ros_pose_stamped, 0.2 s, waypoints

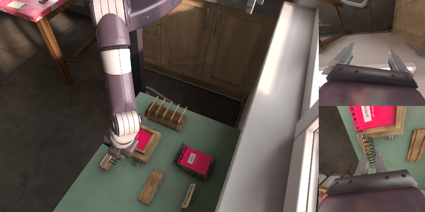R 397 -523 94, -23 -9 -97, 94 25 -24, 23. L 408 310 272, 0 0 -100, 0 100 0, 94. Base. Camera 723 -688 796, -40 46 -79, 75 66 0
right_pose: {position: {x: 0.3966, y: -0.5228, z: 0.0936}, orientation: {x: -0.604, y: -0.787, z: 0.107, w: 0.063}}
right_gripper: {position: 0.0228}
left_pose: {position: {x: 0.4076, y: 0.3097, z: 0.2722}, orientation: {x: 0.000, y: -1.000, z: 0.000, w: 0.001}}
left_gripper: {position: 0.0940}
base: {forward: 0.0000, left: 0.0000, turn_left: 0.000}

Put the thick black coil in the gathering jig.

right_pose: {position: {x: 0.3616, y: -0.5239, z: 0.0759}, orientation: {x: -0.596, y: -0.779, z: 0.165, w: 0.106}}
right_gripper: {position: 0.0200}
left_pose: {position: {x: 0.4076, y: 0.3095, z: 0.2722}, orientation: {x: 0.000, y: -1.000, z: 0.000, w: 0.001}}
